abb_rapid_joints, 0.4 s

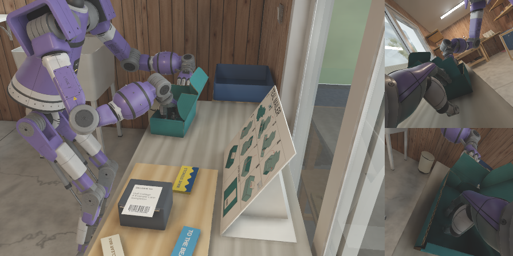R joints 46 25 -36 107 50 -80 -30, 423 -42 19, -1 -8 -100, 29 95 -8, 21, tips 15 29 124, 24 65 125, 6 65 125, -10 40 66. L joints 42 31 -9 78 103 -89 -79, 441 163 58, -6 -56 -83, -11 83 -55, 62, tips 15 -8 125, 24 -84 126, 6 -85 126, -10 -40 66. Torso joints 448. Base. Camera 650 -1244 646, -9 88 -47, 99 11 1
T_ROB_R: MoveAbsJ [46.2,24.5,-36.4,106.8,50.1,-80.1,-29.8], vmax, fine, tool0;
T_ROB_R: g_MoveTo 20.7;
T_ROB_R: Set_thumb [14.7,29.3,124.1];
T_ROB_R: Set_index [23.7,64.8,125.2];
T_ROB_R: Set_middle [6.3,65.0,125.3];
T_ROB_R: Set_ring [-10.2,40.3,65.8];
T_ROB_L: MoveAbsJ [41.9,31.1,-8.7,78.5,103.0,-89.2,-79.1], vmax, fine, tool0;
T_ROB_L: g_MoveTo 61.9;
T_ROB_L: Set_thumb [15.2,-7.7,124.7];
T_ROB_L: Set_index [24.1,-83.8,126.0];
T_ROB_L: Set_middle [6.2,-85.4,125.6];
T_ROB_L: Set_ring [-10.1,-40.2,65.9];
Set_torso [448.5];
Set_base [0.0,0.0,0.0];

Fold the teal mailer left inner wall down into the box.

T_ROB_R: MoveAbsJ [45.9,24.4,-37.1,105.6,49.1,-79.8,-30.2], vmax, fine, tool0;
T_ROB_R: g_MoveTo 28.3;
T_ROB_R: Set_index [24.8,78.9,127.3];
T_ROB_R: Set_middle [6.3,65.2,125.4];
T_ROB_R: Set_ring [-10.2,40.3,65.9];
T_ROB_L: MoveAbsJ [45.9,28.7,-11.4,77.3,104.0,-94.7,-86.0], vmax, fine, tool0;
T_ROB_L: g_MoveTo 63.6;
T_ROB_L: Set_thumb [14.5,-8.5,124.4];
T_ROB_L: Set_index [24.2,-86.7,125.0];
T_ROB_L: Set_middle [6.2,-85.6,125.6];
T_ROB_L: Set_ring [-10.2,-40.6,66.1];
